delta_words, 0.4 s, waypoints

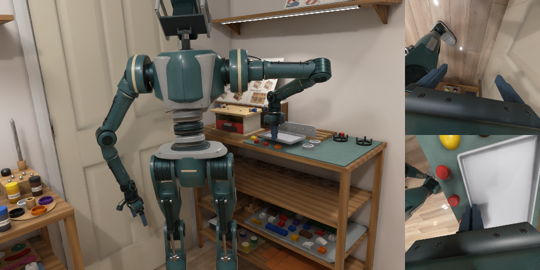R 337 481 1559, 0 100 0, 78 0 62, 3. L -383 873 1505, 16 98 12, -62 0 79, 110. Base. Camera 1387, -2 28 96, 100 6 0

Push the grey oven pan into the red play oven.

R left 7 up 95 away 18 tipnear 2 ccw 1 tipright 1 close 3 L right 0 B500500500
